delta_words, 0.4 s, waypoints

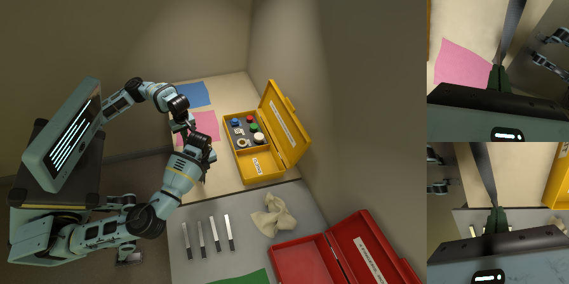R -65 839 481, 1 100 2, 90 -2 43, 2. L -161 841 674, 0 100 0, -89 0 -46, 2. Base. Camera 1793, -2 80 60, 100 3 0

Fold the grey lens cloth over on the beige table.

R right 16 up 4 away 20 tipaway 1 ccw 13 tipright 4 close 2 L left 23 up 5 near 9 ccw 13 close 2
